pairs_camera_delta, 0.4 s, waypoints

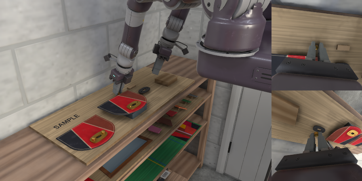R 90 -90 1088, -32 84 44, 0 46 -89, 13. L -82 0 1086, -24 72 65, 69 -34 64, 14. Base. Camera 539, -1 -89 -46

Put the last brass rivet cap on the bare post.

R: position x=-7 y=+9 z=-11 rotation rx=-0.1 ry=-1.8 rz=-1.0 grip=-13 | L: position x=-13 y=-18 z=-58 rotation rx=+0.3 ry=+5.3 rz=+3.2 grip=-14 | base forward=+0 left=+0 turn_left=+0.0
